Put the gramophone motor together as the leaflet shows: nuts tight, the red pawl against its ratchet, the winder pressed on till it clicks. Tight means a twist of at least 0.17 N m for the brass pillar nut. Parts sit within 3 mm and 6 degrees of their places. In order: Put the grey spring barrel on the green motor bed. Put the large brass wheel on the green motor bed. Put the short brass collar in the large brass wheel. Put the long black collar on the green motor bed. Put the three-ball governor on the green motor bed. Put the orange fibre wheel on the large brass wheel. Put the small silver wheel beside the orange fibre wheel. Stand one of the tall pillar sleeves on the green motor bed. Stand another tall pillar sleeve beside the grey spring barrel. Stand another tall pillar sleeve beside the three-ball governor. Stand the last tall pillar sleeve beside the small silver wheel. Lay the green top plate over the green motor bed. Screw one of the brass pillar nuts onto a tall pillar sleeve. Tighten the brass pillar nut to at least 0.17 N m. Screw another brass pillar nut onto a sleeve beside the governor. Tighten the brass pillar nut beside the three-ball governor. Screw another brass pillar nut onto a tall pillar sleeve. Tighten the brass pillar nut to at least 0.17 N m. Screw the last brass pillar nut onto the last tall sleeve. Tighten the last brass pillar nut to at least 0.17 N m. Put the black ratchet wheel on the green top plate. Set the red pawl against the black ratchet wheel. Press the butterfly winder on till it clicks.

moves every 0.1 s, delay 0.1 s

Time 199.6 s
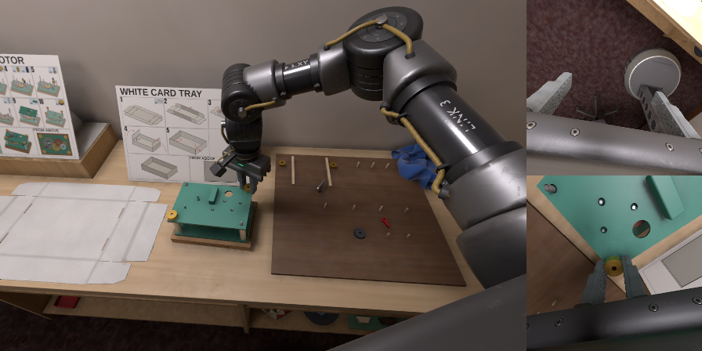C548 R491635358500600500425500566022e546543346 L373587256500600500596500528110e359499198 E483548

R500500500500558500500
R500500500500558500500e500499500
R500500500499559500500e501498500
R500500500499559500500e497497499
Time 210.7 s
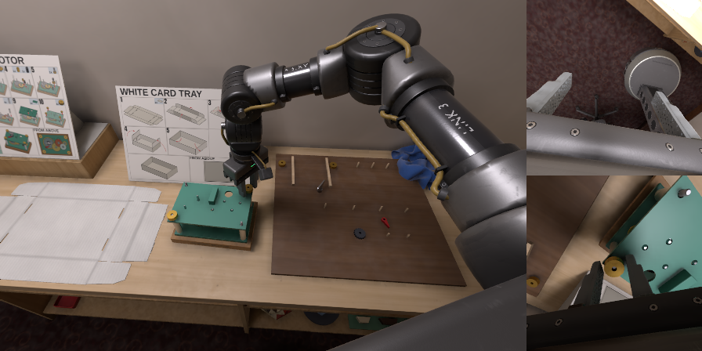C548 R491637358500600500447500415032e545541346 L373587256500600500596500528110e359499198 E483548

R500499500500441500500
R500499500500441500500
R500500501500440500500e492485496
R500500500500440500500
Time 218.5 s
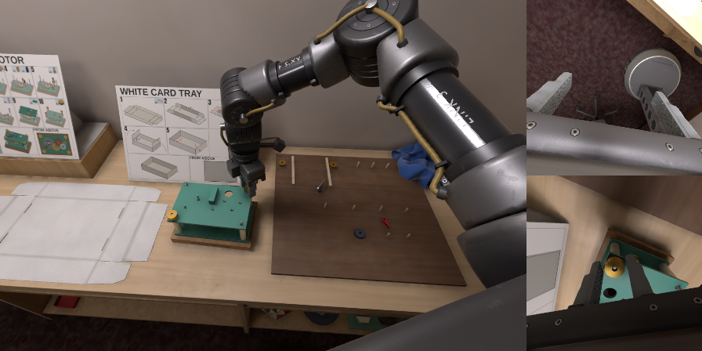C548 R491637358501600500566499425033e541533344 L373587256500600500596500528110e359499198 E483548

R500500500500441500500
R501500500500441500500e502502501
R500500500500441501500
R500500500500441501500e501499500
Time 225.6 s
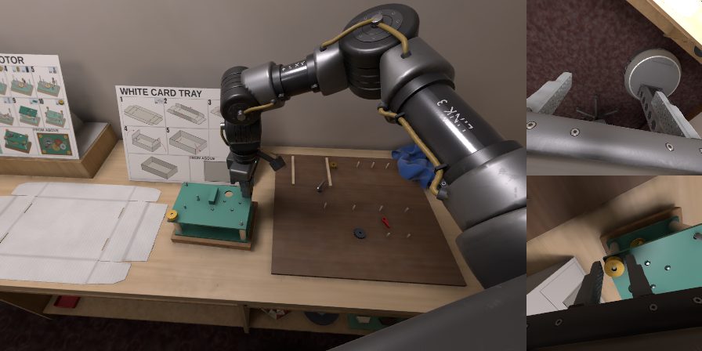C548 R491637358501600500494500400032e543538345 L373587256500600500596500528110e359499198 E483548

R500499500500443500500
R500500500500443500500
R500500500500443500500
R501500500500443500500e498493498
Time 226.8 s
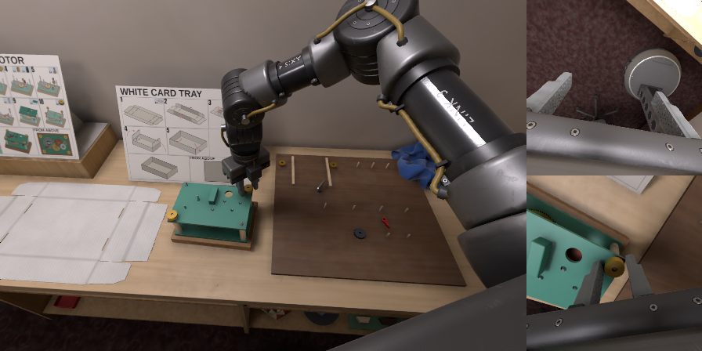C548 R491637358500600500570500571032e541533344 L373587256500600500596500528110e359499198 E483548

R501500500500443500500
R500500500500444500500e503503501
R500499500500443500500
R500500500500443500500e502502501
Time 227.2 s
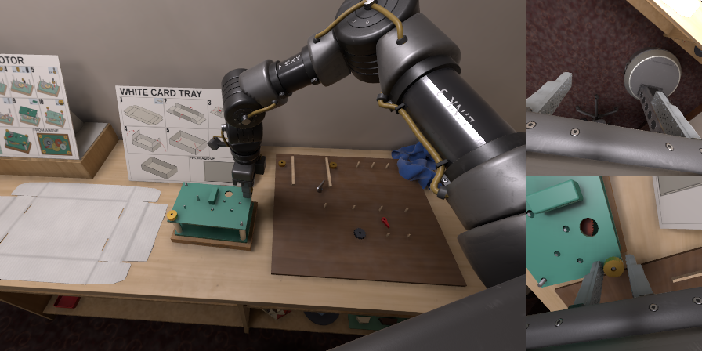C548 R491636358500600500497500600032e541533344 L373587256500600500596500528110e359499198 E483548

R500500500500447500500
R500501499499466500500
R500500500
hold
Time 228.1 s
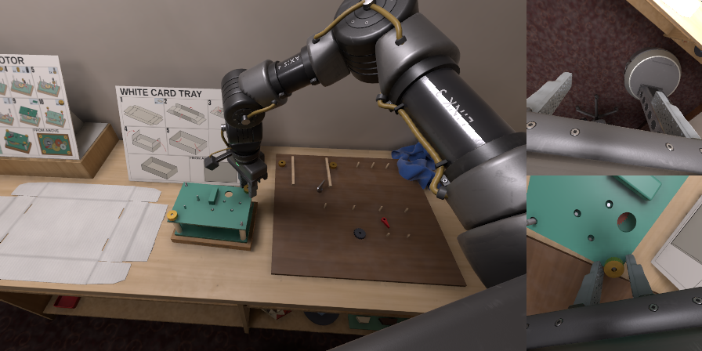C548 R491637358500600499440501580025e540532343 L373587256500600500596500528110e359499198 E483548

hold
hold
hold
R500499500500512500500
R500499500500532500500
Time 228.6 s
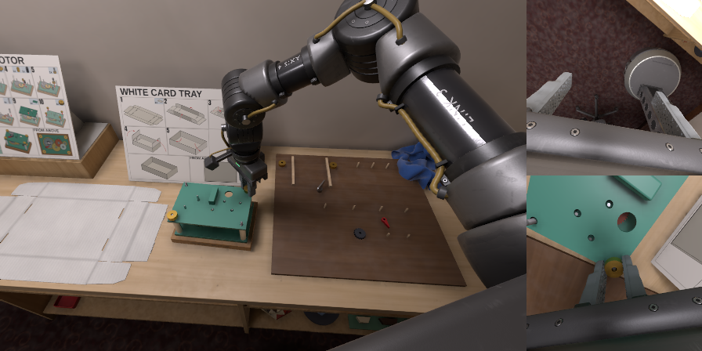C548 R491637358500600499445500583023e541533343 L373587256500600500596500528110e359499198 E483548

R500499500500547500500
R500499500500554500500
R500499500500555500500
R500499500500554500500
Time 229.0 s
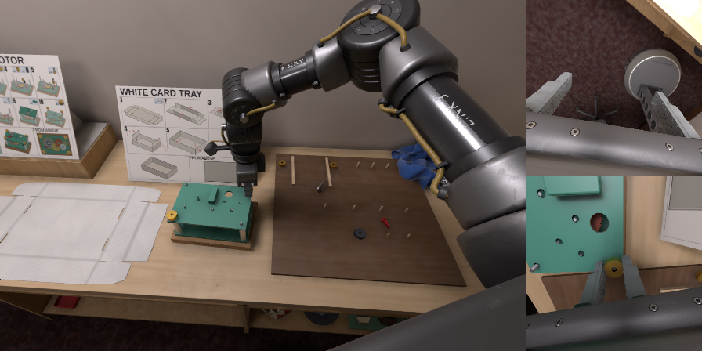C548 R491637357500600500513500599023e544538345 L373587256500600500596500528110e359499198 E483548

R500499500500554500500
R500499500500555499500
R500499500500555499500
R500499500500555500500e502508501
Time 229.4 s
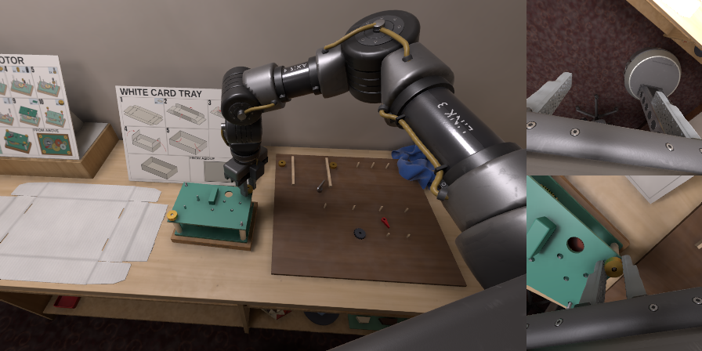C548 R491637358500600499578500562023e545543346 L373587256500600500596500528110e359499198 E483548

R500499500500554500500e501498500
R500499500500554500500
R500499500500554499500e500499500
R500499500500554499500e499500500
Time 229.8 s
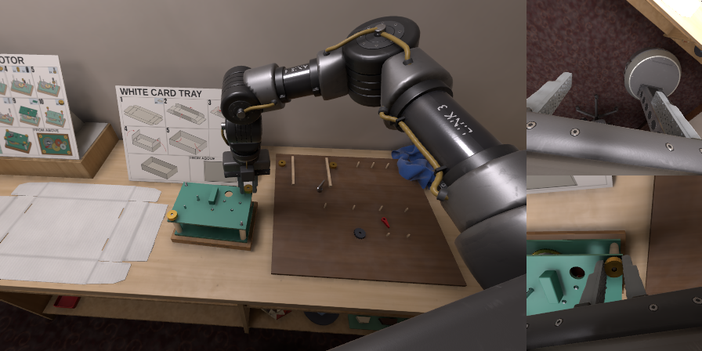C548 R491637358500600499600500490023e546544346 L373587256500600500596500528110e359499198 E483548

R500499500500551499500e497496499
R500499500500543499500e497496499
R500499500500534499500
R500499500500526500500
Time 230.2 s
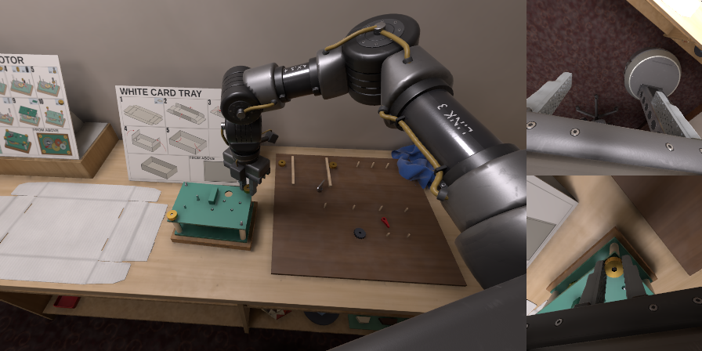C548 R491637358500600500575500434023e545543346 L373587256500600500596500528110e359499198 E483548

R500499500500520500500
R500499500500518500500e500499500
R500499500500518500500e497496499
R500499500500519500500e498494499
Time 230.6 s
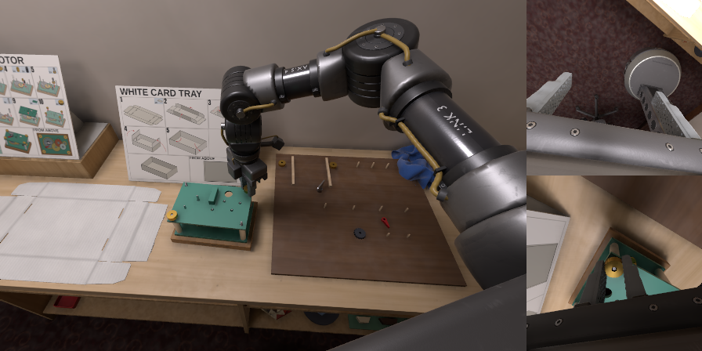C548 R491637358500600500554500416023e545544346 L373587256500600500596500528110e359499198 E483548

R500499500500519500500
R500499500500518500500
R500499500500518500500
R500499500500518500500
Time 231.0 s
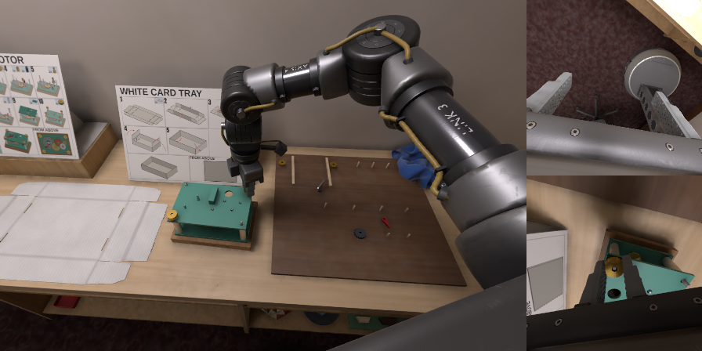C548 R491637357500600500531500405023e546544346 L373587256500600500596500528110e359499198 E483548

R500499500500516500500
R500499500500511500500e500499500
R500499500500508500500
R500499500500507500500e497496499
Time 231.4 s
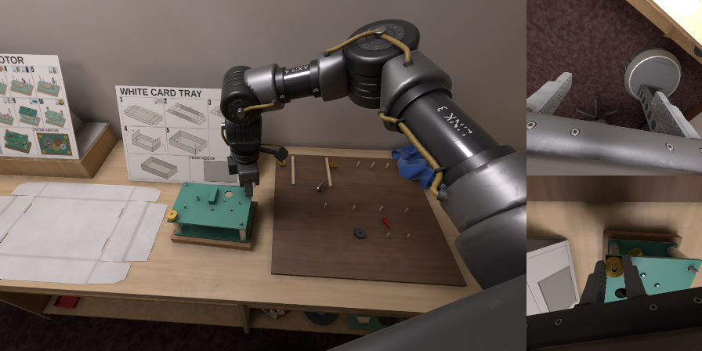C548 R491637358500600500514500401023e546545346 L373587256500600500596500528110e359499198 E483548

R500499500500507500500
R500499500500506500500e498494499
R500499500500506500500
R500499500500507500500
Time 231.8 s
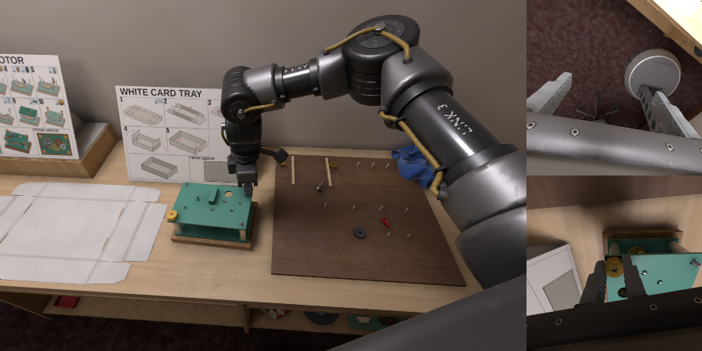C548 R491637358500600500506500400023e545543346 L373587256500600500596500528110e359499198 E483548

R500499500500507500500
R500500500500498500500
hold
hold
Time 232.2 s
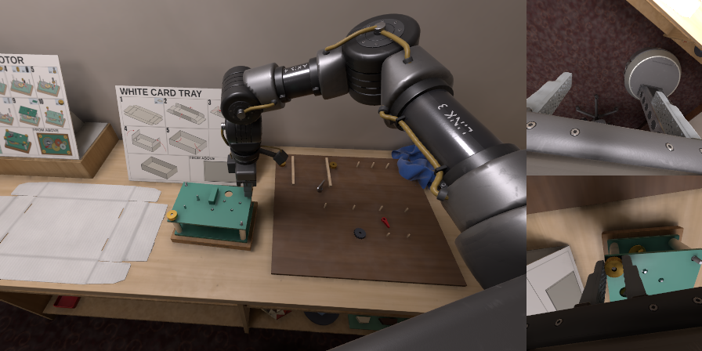C548 R491637358500600500505500400023e545543346 L373587256500600500596500528110e359499198 E483548

hold
hold
R500500500500499500515
hold
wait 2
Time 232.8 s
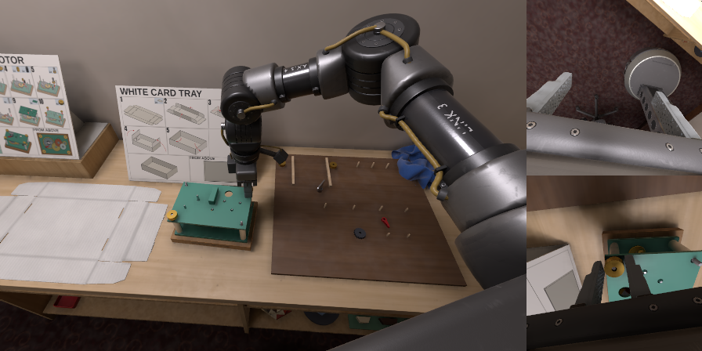C548 R491637358500600500506500400038e545543346 L373587256500600500596500528110e359499198 E483548

R501496500
R501488500
R502480503500496500500
R506476509500487499500
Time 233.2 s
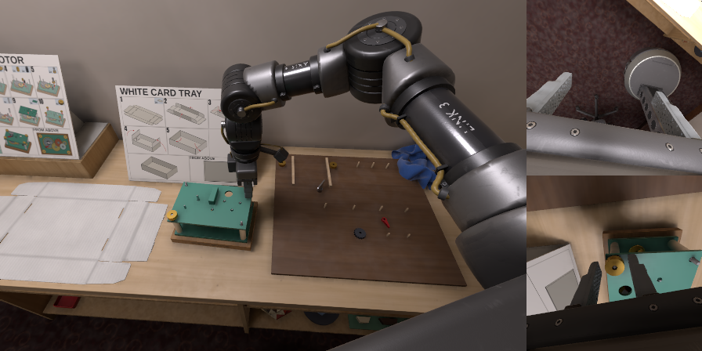C548 R491634358500600500506500400038e546540346 L373587256500600500596500528110e359499198 E483548

R512480516501476498500
R517488521501466497500
R521496524501460496500e502484497
R522501526502458496500
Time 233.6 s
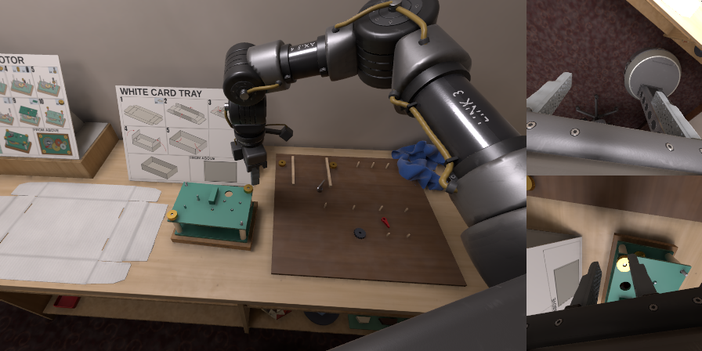C548 R496627365503600501542500409038e548533345 L373587256500600500596500528110e359499198 E483548

R522505525503458497500
R522508525503458498500
R522510525504458498500e516504503
R521512525504458499500
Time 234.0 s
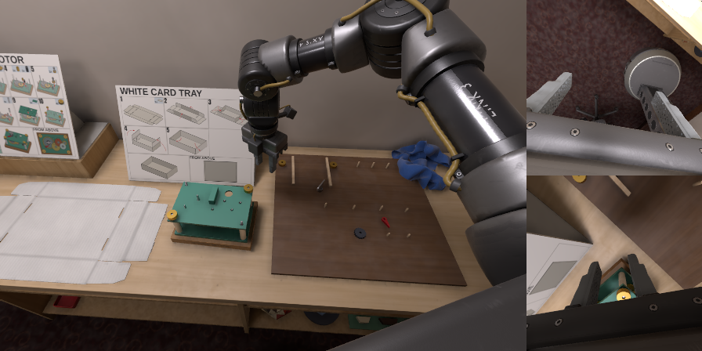C548 R505629375505600507586500449038e552532345 L373587256500600500596500528110e359499198 E483548

R520513526504458499500e520511504
R518515528504458500500e521514504
R515516529504458500500e520519504
R514518531504458501500e519519503
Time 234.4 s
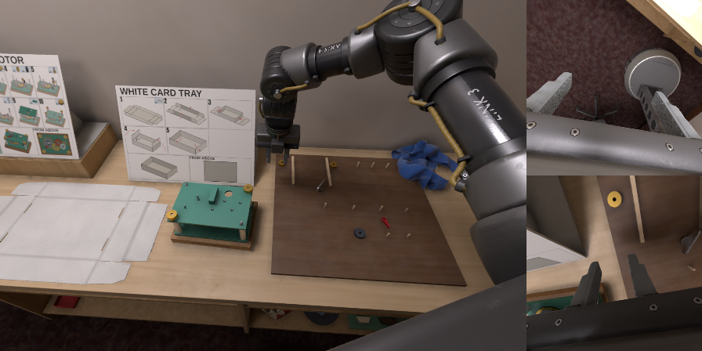C548 R513635386499599514600500506038e559537347 L373587256500600500596500528110e359499198 E483548

R511520532504460501500e513524503
R508522533504462502500e509528503
R505522529503467502500e500527502
R503521523503475502500e497525501
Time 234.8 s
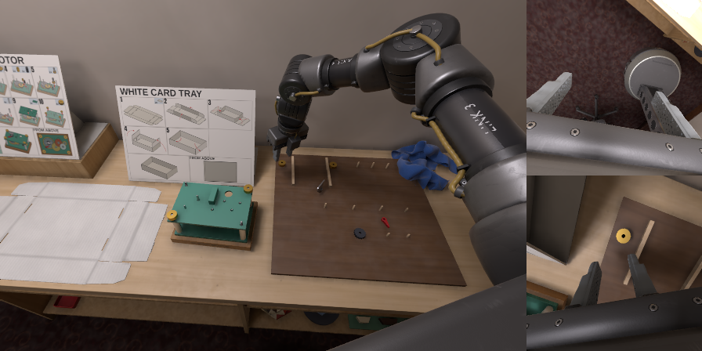C548 R517644399489598515582500558038e562548348 L373587256500600500596500528110e359499198 E483548

R500518514502484501500e494522501
R500515507
R499511502
hold
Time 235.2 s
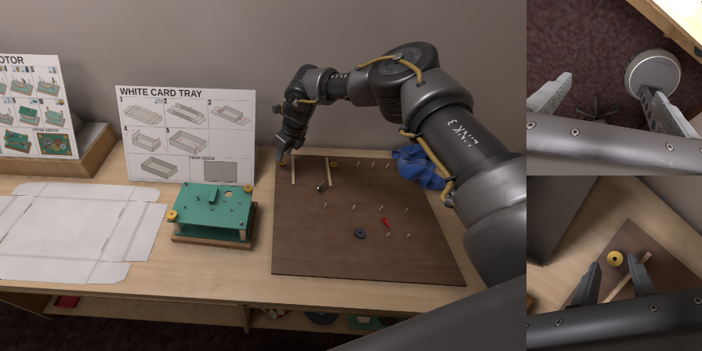C548 R518651404485598514569500572038e560555348 L373587256500600500596500528110e359499198 E483548

hold
hold
R500508500
R500516500
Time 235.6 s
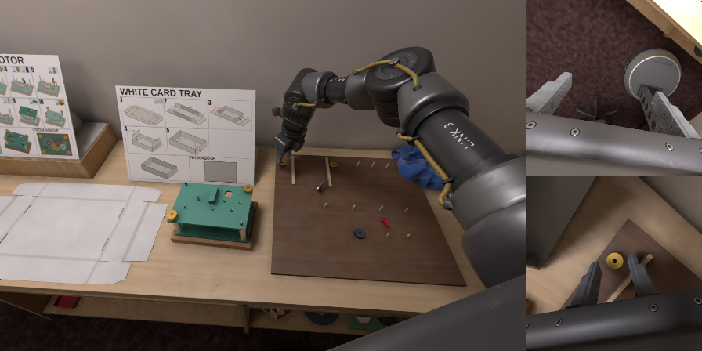C548 R518652404485598515569500572038e560556348 L373587256500600500596500528110e359499198 E483548

R500518499
R500513500500500501500
R500508500
hold
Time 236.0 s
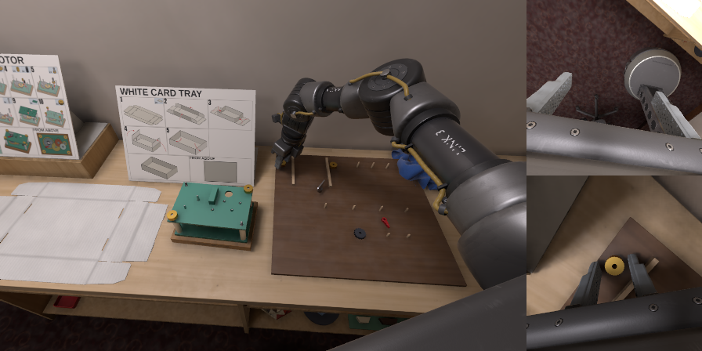C548 R518658404485598514569500572038e559560347 L373587256500600500596500528110e359499198 E483548

hold
hold
R500499500500500500462
hold
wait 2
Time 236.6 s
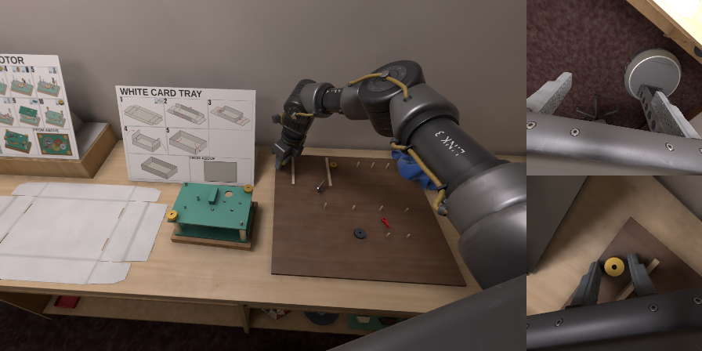C548 R518658404484598514569500572028e559560347 L373587256500600500596500528110e359499198 E483548

hold
hold
R500495499
R500486498
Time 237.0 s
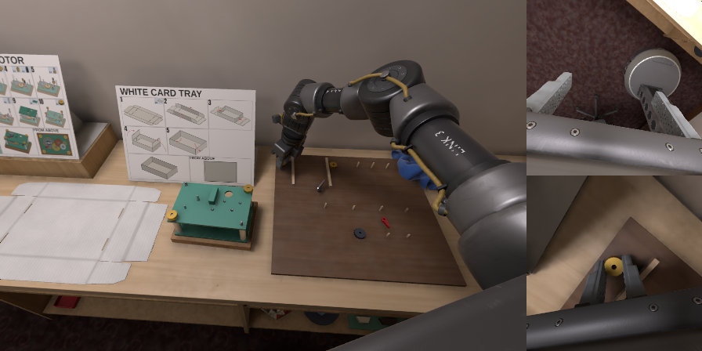C548 R518658404484598514569500572023e559560347 L373587256500600500596500528110e359499198 E483548

R499475490
R498466475
R496462461
R493463450
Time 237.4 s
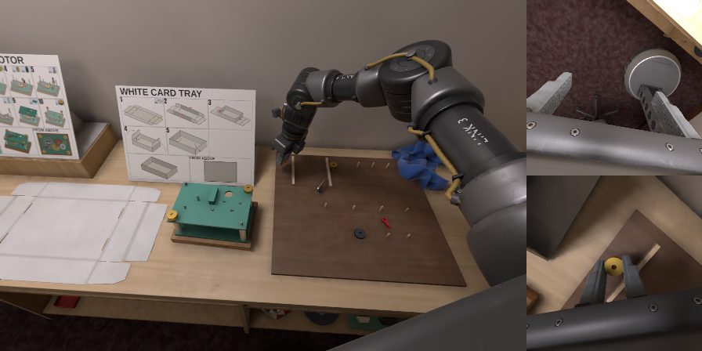C548 R517645395485598515569500572023e568549347 L373587256500600500596500528110e359499198 E483548

R489469445
R484472444e510474496
R477475447e496479498
R469476450e483480499
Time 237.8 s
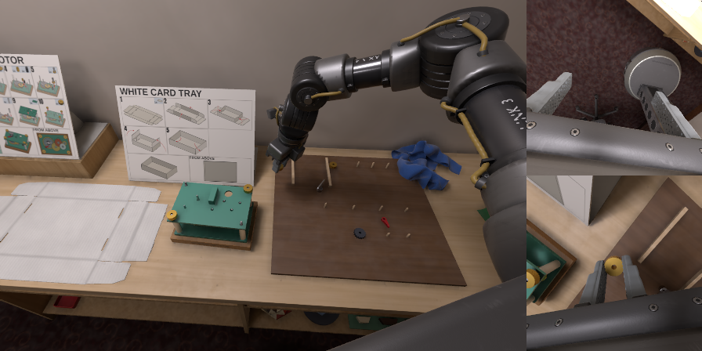C548 R510633373484598515569500572023e574539346 L373587256500600500596500528110e359499198 E483548

R459478459e468483500
R449480472499501499500e453487500
R441484486e443491498
R437488499
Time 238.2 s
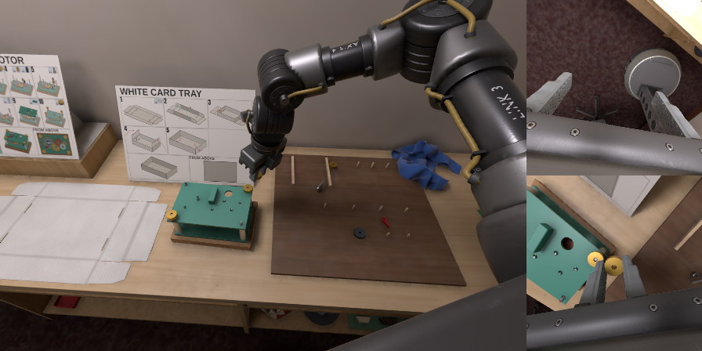C548 R491625361485598514570500572023e557533346 L373587256500600500596500528110e359499198 E483548

R437492507
R438495511
R438499510
R439503506
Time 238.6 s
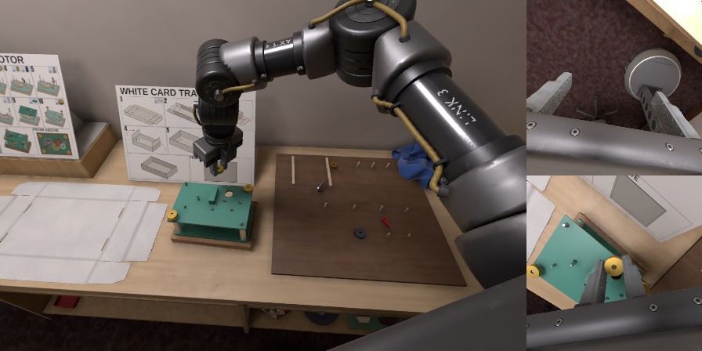C548 R465623365486598514570500572023e531534341 L373587256500600500596500528110e359499198 E483548

R447508500
R459512494
R476514493
R490513496500501501500
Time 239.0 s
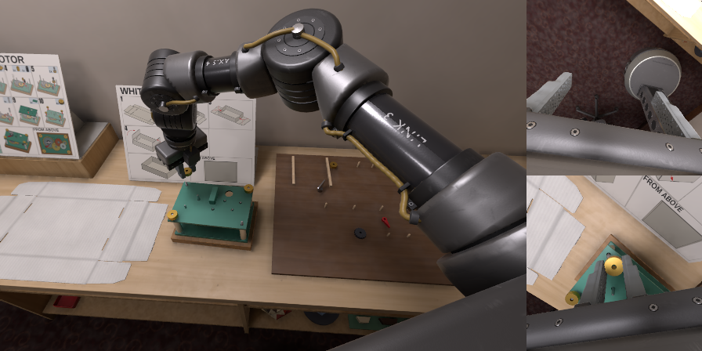C548 R448627364486598514570500572023e514540334 L373587256500600500596500528110e360499198 E483548

R499510499
R501505501
hold
hold
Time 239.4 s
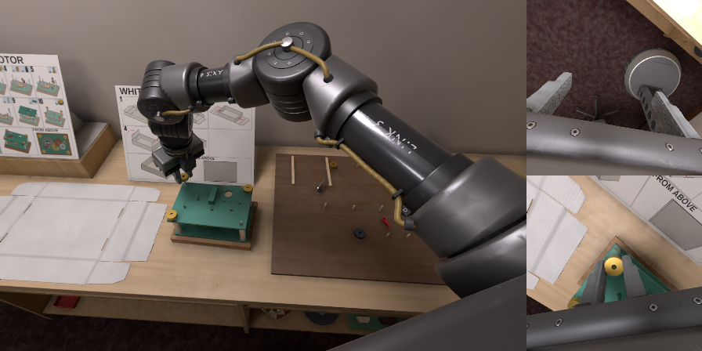C548 R447630363485598514571501571023e513542334 L373587256500600500596500528110e359499198 E483548

hold
hold
R501500500
R500501499
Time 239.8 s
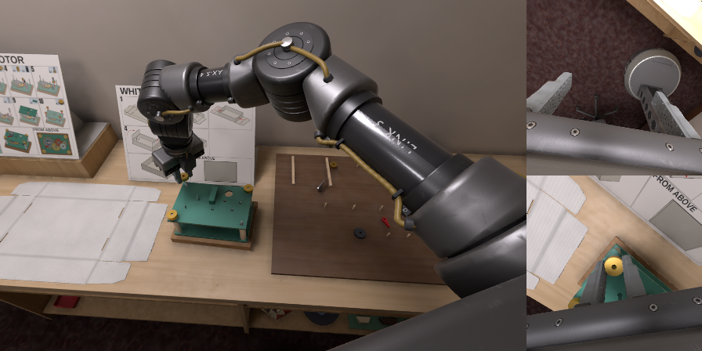C548 R447630363485598514571501571023e513542334 L373587256500600500596500528110e359499198 E483548

R500503499
R500505499
R500506500
R500506500
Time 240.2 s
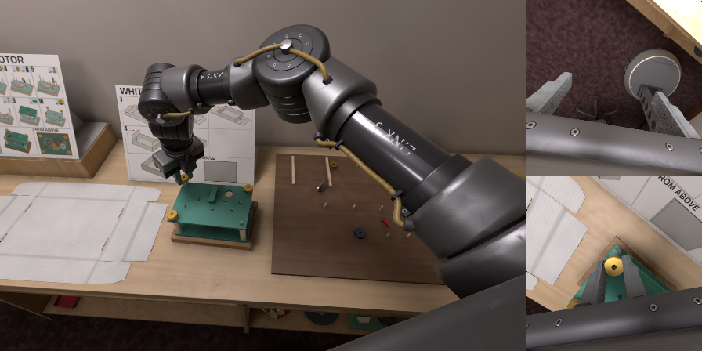C548 R447631363485598514571501571023e513543334 L373587256500600500596500528110e359499198 E483548

R501505500
R501503500
R500502500
R500503500
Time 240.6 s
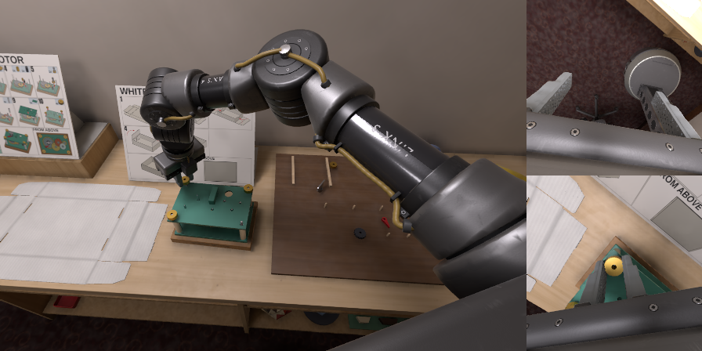C548 R447633363485598514571501571023e512545334 L373587256500600500596500528110e359499198 E483548

R500504500
R501504500
R501503500
R501502500
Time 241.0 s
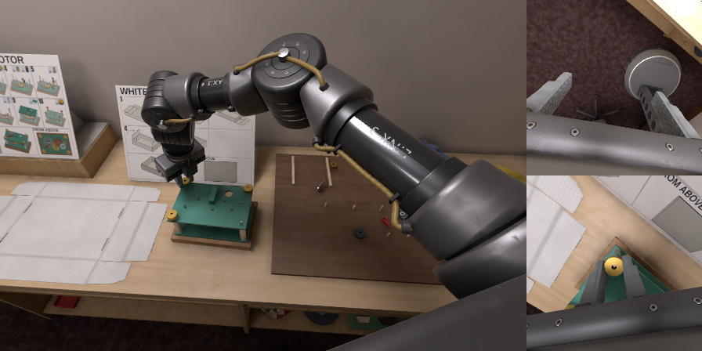C548 R447635363485598514570501571023e512546334 L373587256500600500596500528110e359499198 E483548

R500500500
hold
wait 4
R500500500500500500510
hold
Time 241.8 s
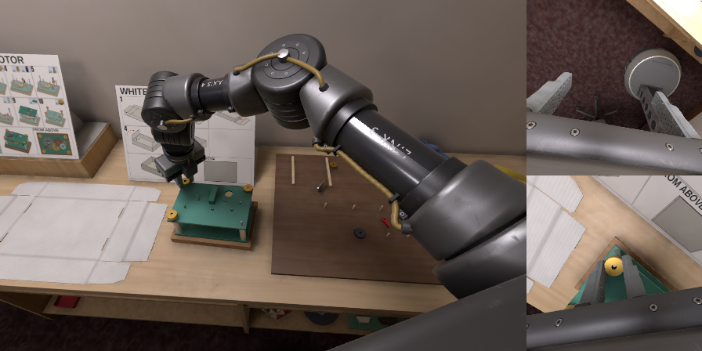C548 R447635363485598514571501571023e512546334 L373587256500600500596500528110e359499198 E483548

hold
hold
R501500499500495499500
R500500499499475497500
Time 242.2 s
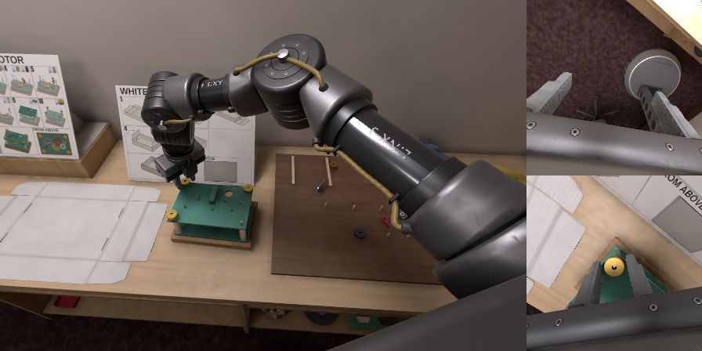C548 R447635363485598514570500571033e512546334 L373587256500600500596500528110e359499198 E483548

R499500498498455496500
R499500499498445495500
R500500499499444495500
R500500499500443494500e478505486
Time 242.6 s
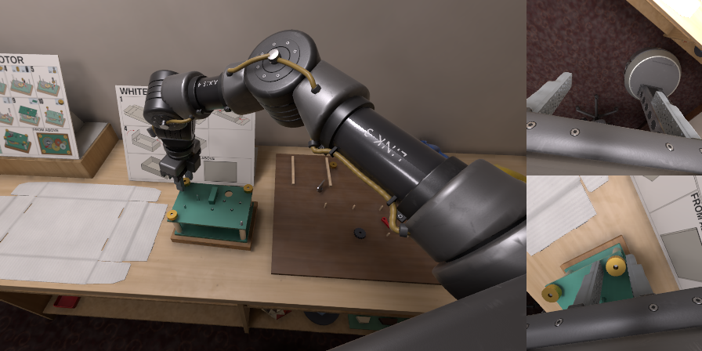C548 R447635363486599503516500599033e507543330 L373587256500600500596500528110e359499198 E483548

R501500499501443494500
R501501500502443495500e478508483
R501500501503443496500
R501501501504443496500
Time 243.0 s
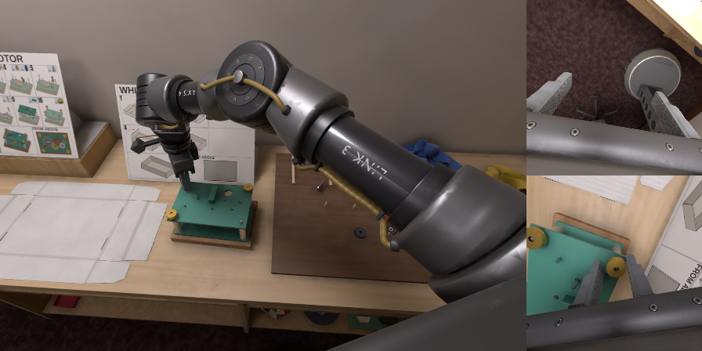C548 R447635363495600496440500580033e499545324 L373587256500600500596500528110e360499198 E483548

R502500501505448497500
R502500501503468499500
R501500500501488500500
hold
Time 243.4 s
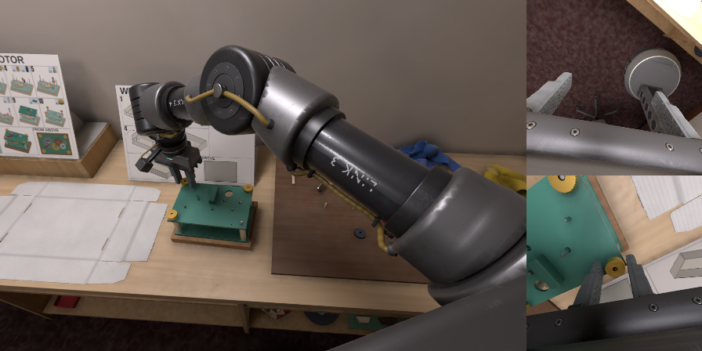C548 R448635363499600500405500532033e497542322 L373587256500600500596500528110e359499198 E483548

hold
hold
hold
R501500500500500500485
hold
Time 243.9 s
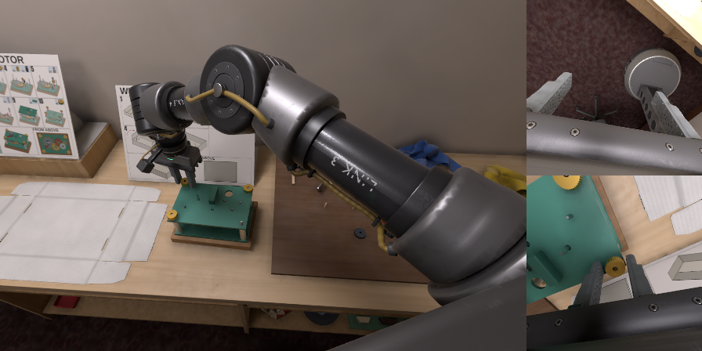C548 R448635363499600500405500532033e497542322 L373587256500600500596500528110e359499198 E483548

hold
hold
R502500500500506500500
R502500500500526500500
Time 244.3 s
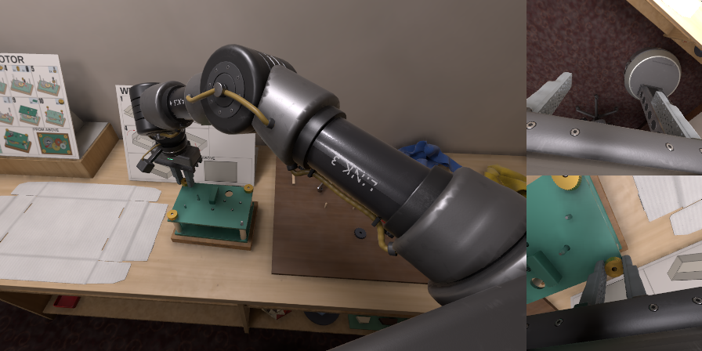C548 R447635363499600500405499532023e497543322 L373587256500600500596500528110e360499198 E483548

R502500500500546500500e501501501
R502500500500556500500e501498501
R502500500499559500500e501498501
R502500499499559500500e501499501
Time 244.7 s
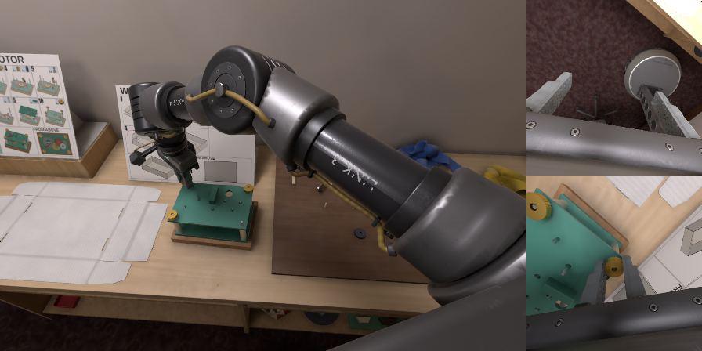C548 R447635363499600500443499582023e497543322 L373587256500600500596500528110e360499198 E483548

R503500499499559499500e500500501
R503500499499559499500e499501499
R503500499499560499500e499500499
R503500499499560499500e499500499
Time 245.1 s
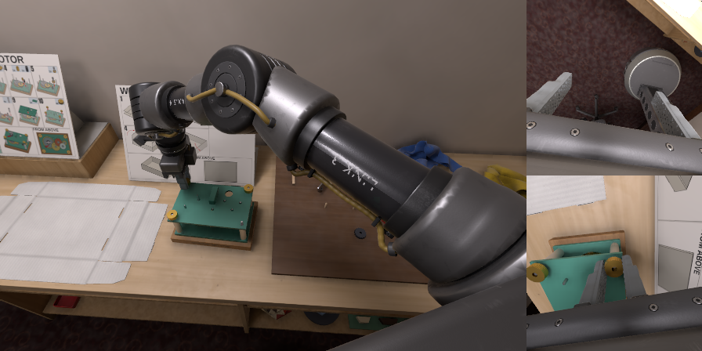C548 R447636363499600500521500598023e497543322 L373587256500600500596500528110e360499198 E483548

R503500499499559499500e500499501
R503500499499559499500e500499501
R503500499499559499500e499501499
R503500499499560500500e501501500
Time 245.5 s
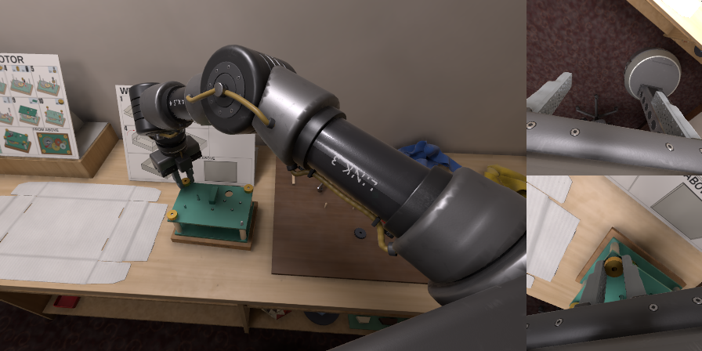C548 R447635363499600500587501550023e497543322 L373587256500600500596500528110e360499198 E483548

R503500498499559500500e502501502
R502500498499560500500e501501501
R502500498499559499500e498501499
R502500499499559499500e498500499
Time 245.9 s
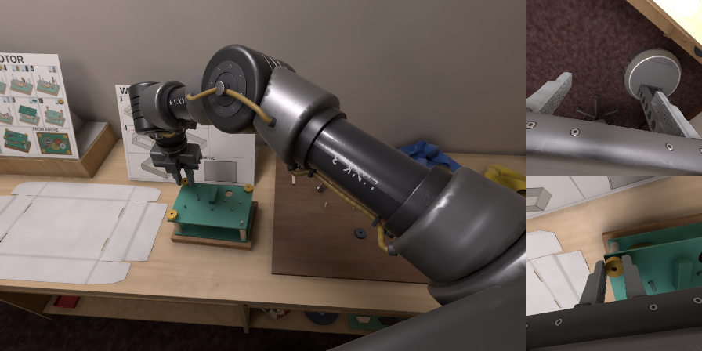C548 R447635363499600500595501470023e497543322 L373587256500600500596500528110e360499198 E483548

R502500499499559500500e500500499
R502500499499559500500e501501501
R502500499498559500500e501500501
R502500499499560500500e500500499
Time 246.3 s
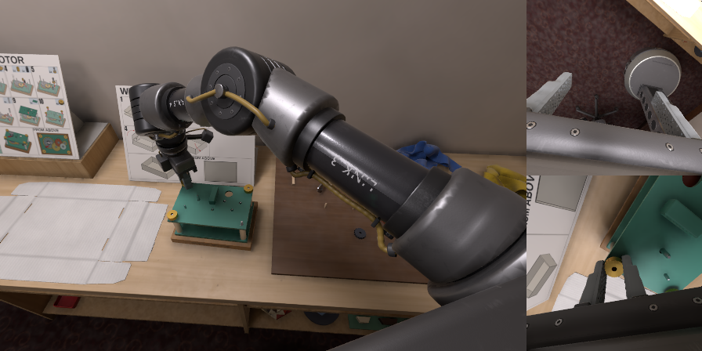C548 R448636363499600500543501410023e497543322 L373587256500600500596500528110e359499198 E483548

R502500499499559499500e499501500
R502500499499559499500e499501499
R502500499499559500500e501501500
R501500499499559500500e500500500
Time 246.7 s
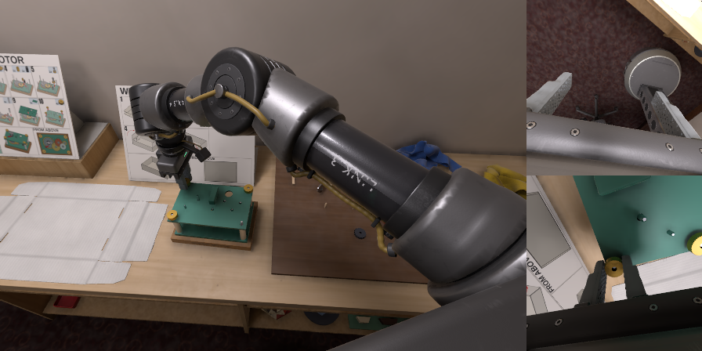C548 R448635363499600500462500407023e497543322 L373587256500600500596500528110e360499198 E483548

R501500499499554500500e500501501
R501500499499534500500
R502500499499514500500
hold
